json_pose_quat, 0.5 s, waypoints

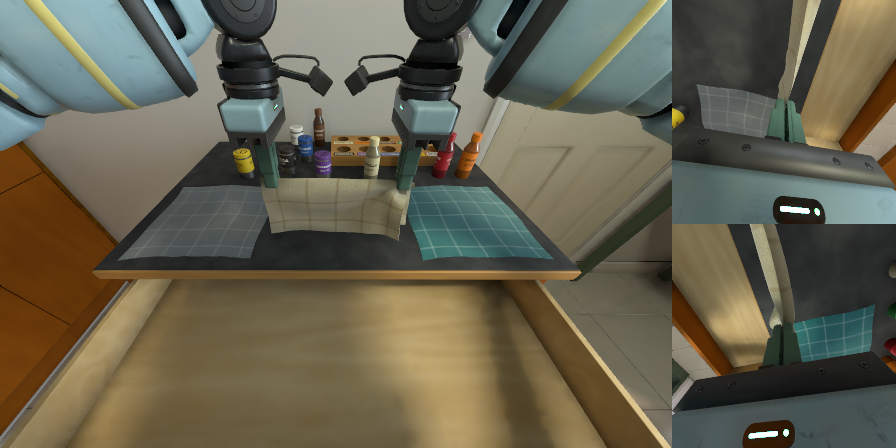R 548 -107 999, 0 0 -100, 100 -2 -1, 2. L 554 105 999, 0 1 -100, -100 1 0, 2. Base. Head 0 42. Camera 236 0 1186, 74 0 -67, 0 -100 0
{"right": {"position": [0.548, -0.107, 0.999], "rotation": [0.003, -0.714, -0.700, 0.000], "gripper": 0.002}, "left": {"position": [0.554, 0.105, 0.999], "rotation": [0.003, -0.702, 0.712, 0.004], "gripper": 0.002}, "base": [0.000, 0.000, 0.000], "head": [0.002, 0.733]}

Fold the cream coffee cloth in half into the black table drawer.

{"right": {"position": [0.498, -0.106, 0.998], "rotation": [0.002, -0.708, -0.707, 0.005], "gripper": 0.000}, "left": {"position": [0.501, 0.106, 0.998], "rotation": [0.000, -0.705, 0.709, 0.007], "gripper": 0.001}}
